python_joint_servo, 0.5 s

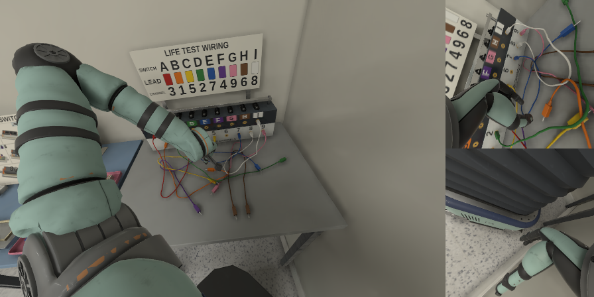R joints -16 13 -17 53 35 -22 -63, 57 -300 382, -21 -43 -88, 50 73 -47, 81, tips 13 -10 103, 18 89 104, 3 90 105. L joints -28 130 15 138 68 -72 117, 376 390 923, -9 30 -95, -95 -30 0, 14, tips 13 -21 104, 13 -57 106, 5 -37 62. Torso joints 218. Base. Head 41 37. Camera 137 56 1346, 51 52 -68, 65 -76 -10
right.servo_j([-0.272, 0.234, -0.290, 0.923, 0.617, -0.386, -1.094])
right.gripper.move(0.081)
right.move_thumb(0.013, -0.010, 0.103)
right.move_index(0.018, 0.089, 0.104)
right.move_middle(0.003, 0.090, 0.105)
left.servo_j([-0.492, 2.265, 0.254, 2.410, 1.178, -1.258, 2.038])
left.gripper.move(0.014)
left.move_thumb(0.013, -0.021, 0.104)
left.move_index(0.013, -0.057, 0.106)
left.move_middle(0.005, -0.037, 0.062)
torso.move(0.218)
base.move(0.000, 0.000, 0.000)
head.move(0.712, 0.640)

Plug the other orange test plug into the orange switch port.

right.servo_j([-0.273, 0.234, -0.290, 0.923, 0.616, -0.385, -1.095])
left.servo_j([-0.757, 2.352, 0.424, 2.373, 1.118, -1.290, 2.234])
left.move_thumb(0.013, -0.020, 0.104)
left.move_index(0.012, -0.057, 0.106)
